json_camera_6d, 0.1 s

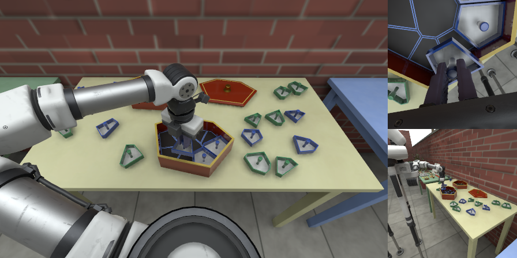R -32 41 556, 0 65 76, 84 42 -36, 14. Base. Head 0 50. Camera 583, 0 -65 -76
{"arm": {"position": [-0.032, 0.041, 0.556], "rotation": [0.548, -0.638, 0.541, 0.837, 0.417, -0.355], "gripper": 0.014}, "base": [0.000, 0.000, 0.000], "head": [0.001, 0.869]}

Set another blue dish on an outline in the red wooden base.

{"arm": {"position": [-0.032, 0.045, 0.559], "rotation": [0.548, -0.638, 0.541, 0.836, 0.418, -0.355], "gripper": 0.000}, "base": [0.000, 0.000, 0.000], "head": [0.000, 0.869]}
